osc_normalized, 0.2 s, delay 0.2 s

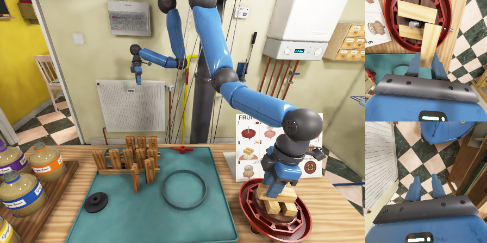R 285 -266 184, 0 0 -100, 0 100 0, 30. L 122 787 196, 0 -1 -100, 51 86 0, 31. Base. Camera 507 968 617, -37 -76 -53, -91 41 5

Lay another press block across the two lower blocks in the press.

[0.000, 0.000, 0.000, 0.000, 0.000, 0.000, 0.36, -0.054, -0.004, -0.083, 0.000, 0.000, 0.000, 1.00, 0.000, 0.000, 0.000]
